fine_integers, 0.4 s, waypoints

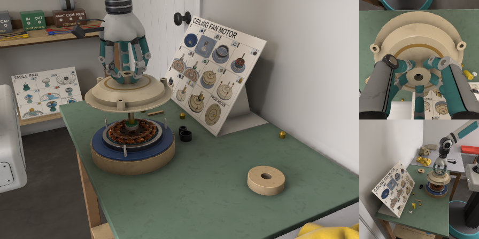R 425 139 222, 2 -1 -100, 81 59 1, 34, tips 0 -25 145, 24 -8 146, 15 20 146, -14 21 146, -25 -8 146. Base. Camera 197 -640 511, 38 80 -46, 90 -43 -1
42473,13912,22187,14138,27757,41,3407,0,-2506,14535,2425,-771,14642,1464,2019,14566,-1399,2085,14628,-2536,-777,14587,0,0,0

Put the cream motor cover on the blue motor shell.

42401,14125,16393,14370,27581,319,1906,0,-1108,13836,129,-152,13344,437,417,13648,4,187,13227,-435,-271,13486,-2,-4,1
